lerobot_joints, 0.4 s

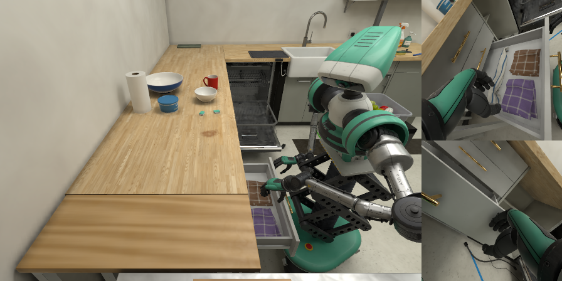R joints -14 53 -61 94 -91 -63 140, 219 -251 515, 50 1 -87, 87 1 50, 44, tips 15 16 124, 21 78 126, 4 74 125, -12 78 122, -27 80 110. L joints 29 81 -48 135 57 -39 8, 370 179 749, 0 0 -100, -66 75 0, 46, tips 15 -16 124, 21 -77 125, 4 -77 125, -13 -78 121, -27 -80 109. Torso joints 184. Base. Camera 634 891 1557, 3 -82 -57, -100 -3 -1
{"right_j1.pos": -14.4, "right_j2.pos": 52.7, "right_j3.pos": -61.5, "right_j4.pos": 93.7, "right_j5.pos": -90.9, "right_j6.pos": -63.2, "right_j7.pos": 139.9, "right_grip.pos": 46, "right_thumb_x.pos": 15.1, "right_thumb_y.pos": 16.4, "right_thumb_z.pos": 124.2, "right_index_x.pos": 20.7, "right_index_y.pos": 77.6, "right_index_z.pos": 125.7, "right_middle_x.pos": 4.2, "right_middle_y.pos": 73.7, "right_middle_z.pos": 124.9, "right_ring_x.pos": -12.4, "right_ring_y.pos": 77.8, "right_ring_z.pos": 121.7, "right_little_x.pos": -27.2, "right_little_y.pos": 80.0, "right_little_z.pos": 109.7, "left_j1.pos": 28.8, "left_j2.pos": 81.2, "left_j3.pos": -47.8, "left_j4.pos": 135.3, "left_j5.pos": 56.9, "left_j6.pos": -38.7, "left_j7.pos": 7.7, "left_grip.pos": 48, "left_thumb_x.pos": 14.9, "left_thumb_y.pos": -16.3, "left_thumb_z.pos": 124.5, "left_index_x.pos": 21.0, "left_index_y.pos": -77.5, "left_index_z.pos": 125.2, "left_middle_x.pos": 3.7, "left_middle_y.pos": -77.5, "left_middle_z.pos": 125.3, "left_ring_x.pos": -12.6, "left_ring_y.pos": -77.8, "left_ring_z.pos": 121.5, "left_little_x.pos": -27.2, "left_little_y.pos": -79.9, "left_little_z.pos": 109.0, "t1.pos": 184.2, "forward.pos": 0.0, "left.pos": 0.0, "turn_left.pos": 0.0}

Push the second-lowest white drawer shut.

{"right_j1.pos": -12.5, "right_j2.pos": 52.6, "right_j3.pos": -60.4, "right_j4.pos": 94.0, "right_j5.pos": -89.2, "right_j6.pos": -60.4, "right_j7.pos": 138.8, "right_grip.pos": 49, "right_thumb_x.pos": 15.2, "right_thumb_y.pos": 16.1, "right_thumb_z.pos": 124.3, "right_index_x.pos": 20.6, "right_index_y.pos": 77.6, "right_index_z.pos": 125.7, "right_middle_x.pos": 4.1, "right_middle_y.pos": 79.8, "right_middle_z.pos": 125.2, "right_ring_x.pos": -12.3, "right_ring_y.pos": 78.3, "right_ring_z.pos": 121.5, "right_little_x.pos": -27.2, "right_little_y.pos": 79.9, "right_little_z.pos": 109.7, "left_j1.pos": 28.8, "left_j2.pos": 81.1, "left_j3.pos": -47.8, "left_j4.pos": 135.2, "left_j5.pos": 57.0, "left_j6.pos": -38.8, "left_j7.pos": 7.6, "left_grip.pos": 48, "left_thumb_x.pos": 15.0, "left_thumb_y.pos": -15.7, "left_thumb_z.pos": 124.2, "left_index_x.pos": 21.0, "left_index_y.pos": -77.4, "left_index_z.pos": 125.2, "left_middle_x.pos": 3.7, "left_middle_y.pos": -77.6, "left_middle_z.pos": 125.3, "left_ring_x.pos": -12.4, "left_ring_y.pos": -78.0, "left_ring_z.pos": 121.4, "left_little_x.pos": -27.4, "left_little_y.pos": -80.2, "left_little_z.pos": 109.1, "t1.pos": 184.2, "forward.pos": 0.1, "left.pos": 0.0, "turn_left.pos": 0.0}
